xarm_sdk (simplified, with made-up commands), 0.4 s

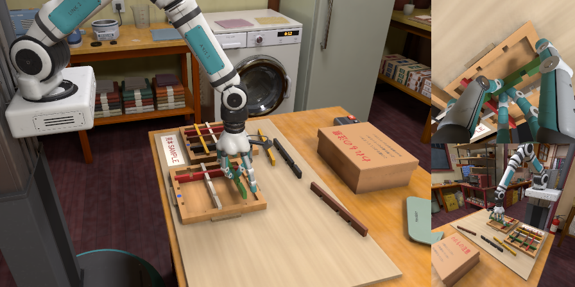R 544 -181 80, 0 -3 -100, -100 0 0, 6, tips 0 -11 146, 89 -29 145, 6 9 145, -6 9 146, -99 -33 140. Base. Camera 277 -1018 710, 21 83 -51, 97 -25 -1
arm.set_servo_cartesian([543.6, -181.2, 79.5, 179.9, -1.8, -90.0])
arm.set_gripper_position(33)
arm.move_thumb(0.0, -11.4, 145.7)
arm.move_index(89.2, -28.9, 145.0)
arm.move_middle(6.3, 8.9, 145.4)
arm.move_ring(-6.2, 8.8, 146.1)
arm.move_little(-99.4, -32.5, 140.3)
base.move(0.0, 0.0, 0.0)

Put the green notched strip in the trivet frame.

arm.set_servo_cartesian([544.6, -180.1, 78.0, 179.9, -1.8, -89.9])
arm.set_gripper_position(55)
arm.move_thumb(0.0, 14.6, 126.4)
arm.move_index(90.0, -29.1, 144.4)
arm.move_middle(-4.4, -10.4, 130.4)
arm.move_ring(3.8, -13.2, 130.2)
arm.move_little(-100.4, -32.4, 139.8)
base.move(0.1, 0.0, 0.0)
